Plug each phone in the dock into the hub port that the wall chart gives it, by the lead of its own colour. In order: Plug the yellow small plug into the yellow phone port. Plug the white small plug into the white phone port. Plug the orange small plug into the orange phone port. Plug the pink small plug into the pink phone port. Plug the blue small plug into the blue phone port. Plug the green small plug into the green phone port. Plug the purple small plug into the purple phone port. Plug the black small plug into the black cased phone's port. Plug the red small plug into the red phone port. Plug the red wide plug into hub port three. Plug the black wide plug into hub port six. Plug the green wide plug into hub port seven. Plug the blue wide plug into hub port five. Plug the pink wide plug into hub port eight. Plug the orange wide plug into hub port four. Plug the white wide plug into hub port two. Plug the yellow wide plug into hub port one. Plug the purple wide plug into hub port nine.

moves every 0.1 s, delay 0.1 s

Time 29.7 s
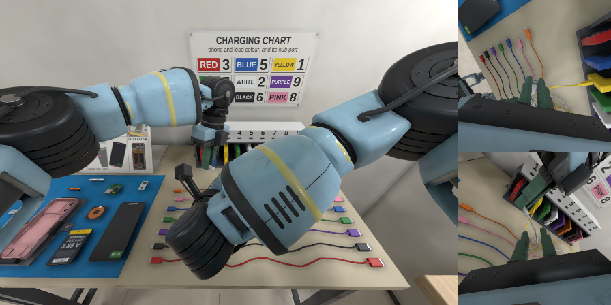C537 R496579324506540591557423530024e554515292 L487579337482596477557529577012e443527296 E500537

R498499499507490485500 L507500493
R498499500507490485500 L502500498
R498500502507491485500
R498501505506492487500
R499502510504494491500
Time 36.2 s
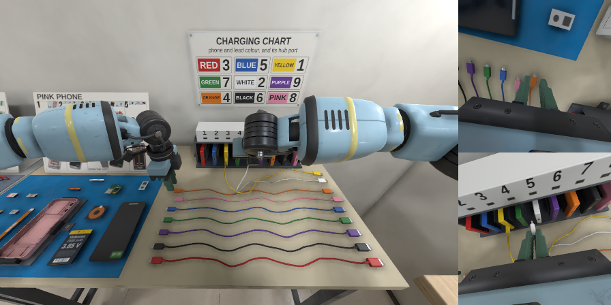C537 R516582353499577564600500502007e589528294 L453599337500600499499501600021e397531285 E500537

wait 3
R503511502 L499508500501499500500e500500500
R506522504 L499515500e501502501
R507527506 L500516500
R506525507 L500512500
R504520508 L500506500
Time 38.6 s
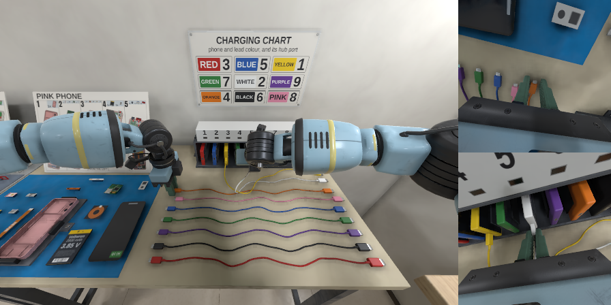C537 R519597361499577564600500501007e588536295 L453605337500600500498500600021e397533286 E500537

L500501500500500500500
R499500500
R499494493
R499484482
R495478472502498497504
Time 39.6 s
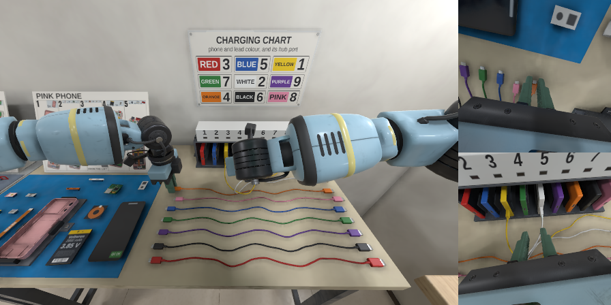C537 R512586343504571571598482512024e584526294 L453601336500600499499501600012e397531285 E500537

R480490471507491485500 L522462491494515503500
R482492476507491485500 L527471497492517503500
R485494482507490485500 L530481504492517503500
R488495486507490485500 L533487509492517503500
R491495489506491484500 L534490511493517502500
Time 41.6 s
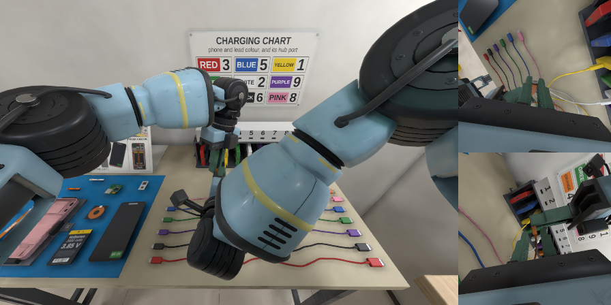C537 R494580331496523597519405524024e546509288 L490579335481595476560531574012e443527295 E500537

hold
R501500500500500500476
R500500500
hold
hold
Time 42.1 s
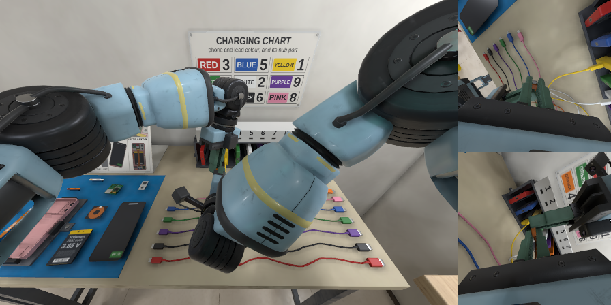C537 R495580332496523597519405523007e546509288 L490579335480595476560531574012e443527295 E500537

L500499500500500500510
L500499500500500500509
hold
hold
L499500501
L494498506
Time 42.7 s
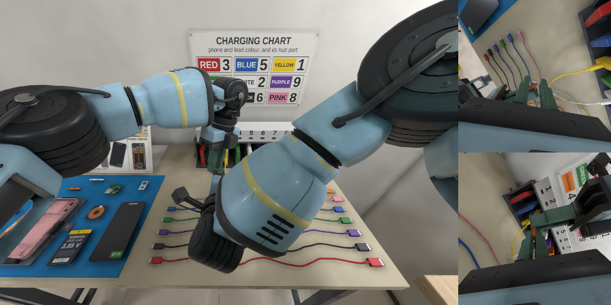C537 R494581332496523597519405524007e546509288 L490579335480595477560530574021e443526295 E500537

L489497511
L489496511
L492497508
L496498504
hold
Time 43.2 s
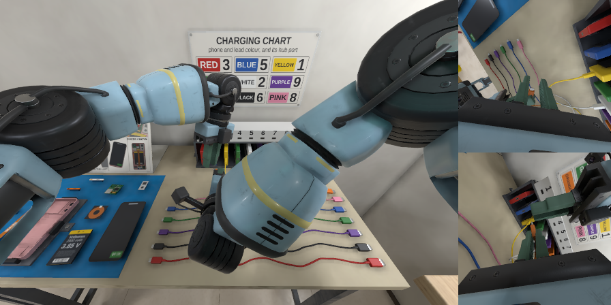C537 R494580332496523597519405524007e546509288 L485577339481595477560530574021e443527295 E500537

hold
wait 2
R506500503498502504500 L493504499501496500500
R512501505496505508500 L485508498503491499500
R516501508494507511500 L478511498505487498500
R518501509494509513500 L474513497507485497500
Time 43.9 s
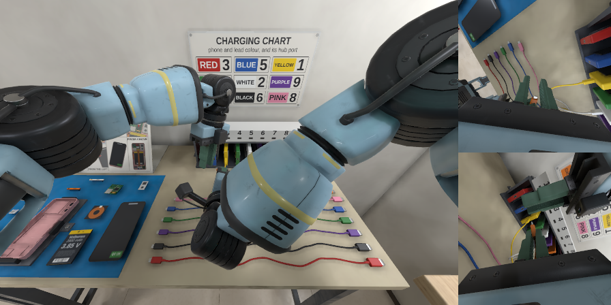C537 R497581333498526597526407526007e549510289 L482579339482596477556529578021e438527296 E500537

R520501509494509514500 L472514496507484497500
R520502509493509514500 L472514496506484498500e459498491
R520501510493509514500 L474515495506485498500
R520501510494509514500 L476515494507485497500
R520501509494509514500 L478517491507484497500
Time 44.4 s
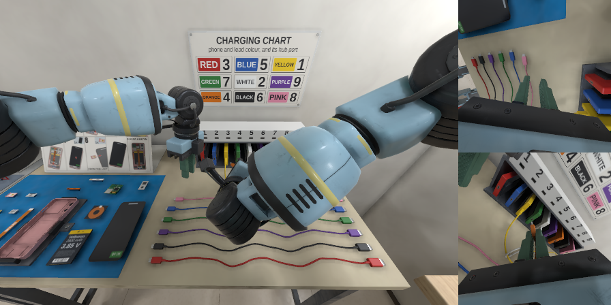C537 R507581338506539592553421530007e564511291 L467586337492599486531516594021e415526292 E500537

R519502509493509514500 L480518489507484498500
R519502509493509514500 L485519486506485498500
R520501509494509514500 L490519484505487498500
R520501509494509514500 L494515487504491498500
R519501509493509514500 L497509491503494499500
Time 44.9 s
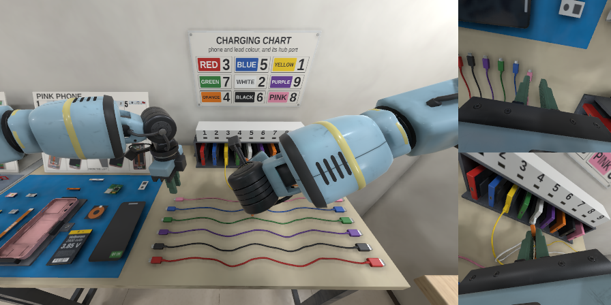C537 R518582343509552585577442527007e579514291 L458597330499600497504503600021e398528285 E500537

R519501509493509514500 L499504496501497500500
R518501509494509514500 L500501499500499500500
R518502509494509514500 L500500500
R519501509494509514500
R519501508493509514500
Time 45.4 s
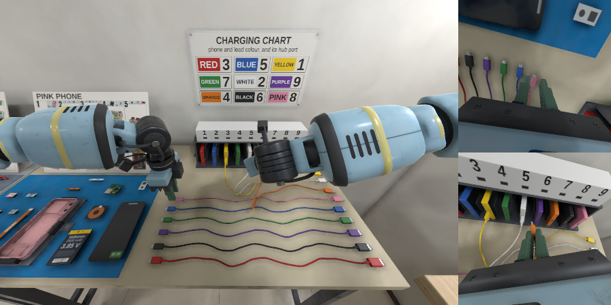C537 R528582348507565576593468518007e593518289 L457599328500600500498500600021e395529283 E500537

R518501508493509514500
R516501508494508513500
R515501508495507512500
R511501505496505509500
R507500503498503505500
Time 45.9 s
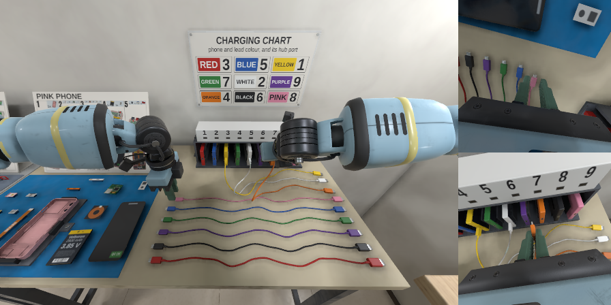C537 R537582353501575566600495505007e605522285 L457599328500600500498500600021e395529283 E500537

R503500501499502502500e502497498
R501500501
hold
R500500500500500500500
hold
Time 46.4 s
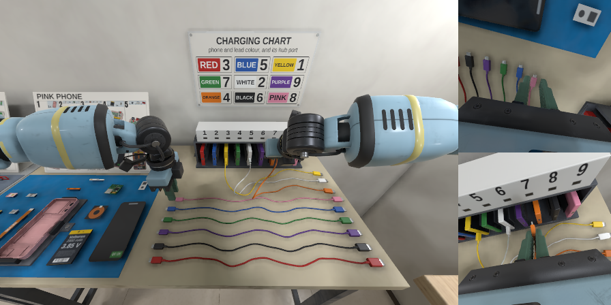C537 R539583354499576564600500502007e606522284 L457599328500600500498500600021e395529283 E500537

hold
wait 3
R504511502 L500508500
R507522504 L500516500500499500500
R507527506 L500517500
R506526507 L500512500e503501502
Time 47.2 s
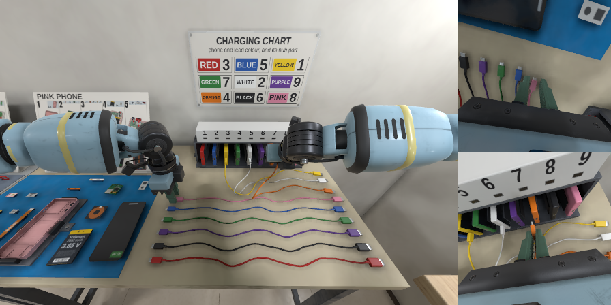C537 R541589355499576564600500502007e607525285 L457604328500600500497500600021e395531284 E500537

R505521507 L500506500e502499501
R503514507
R501507509
R500503509
R500502509
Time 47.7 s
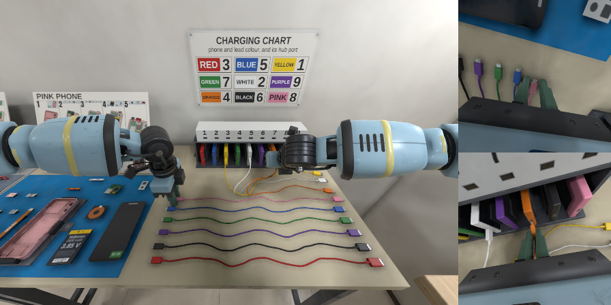C537 R542597360499576565600500502007e606531287 L457606328500600500497500600021e396531284 E500537

R500502508
R500501510
R500502512
R501502512
R501502508
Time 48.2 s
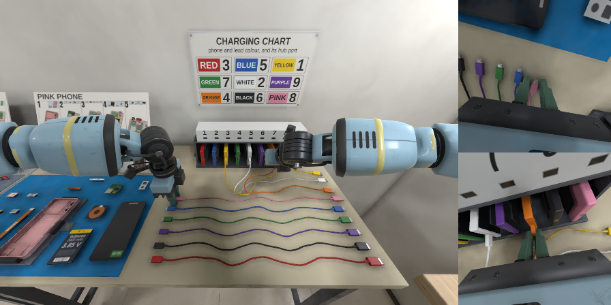C537 R542597363499577564600500502007e604531288 L457606328500600500497500600021e396531285 E500537

R501501505
R501501502
R500500501
hold
hold
R500500502500500500513 L500501501500500500479
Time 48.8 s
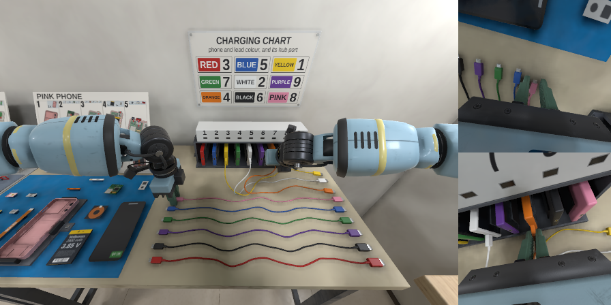C537 R542597362499577564600500501007e605531288 L457606328500600500497500600021e396531284 E500537

hold
hold
hold
R500495494
R500486484
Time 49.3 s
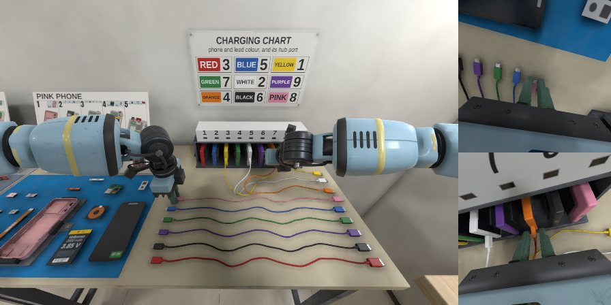C537 R542597362499577564600500501020e605531288 L457606328500600500497500600012e396531284 E500537

R493480475502498498504e503484494
R480480469503496493500
R469483467505494489500
R462486469506492487500
R459489470506491487500 L500493500
